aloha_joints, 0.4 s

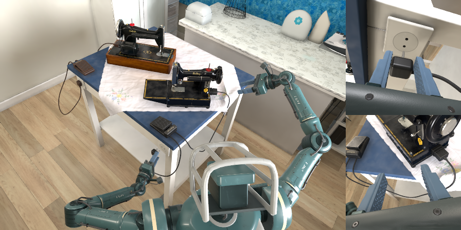R joints 121 54 -100 63 -42 72 -45, 594 -299 1122, 46 68 -57, 83 -56 1, 55. L joints 56 63 -99 119 -69 -38 -137, 481 143 793, 83 -56 -1, -3 -1 -100, 35. Torso joints 249. Base. Camera -238 245 1886, 67 -16 -73, -19 -98 5
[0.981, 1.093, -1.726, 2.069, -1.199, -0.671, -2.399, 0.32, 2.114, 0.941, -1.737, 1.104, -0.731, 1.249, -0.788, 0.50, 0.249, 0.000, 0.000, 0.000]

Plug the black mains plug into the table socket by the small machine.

[0.964, 1.076, -1.732, 2.065, -1.212, -0.704, -2.433, 0.00, 2.114, 0.942, -1.737, 1.105, -0.731, 1.249, -0.788, 0.50, 0.249, 0.000, 0.000, 0.000]
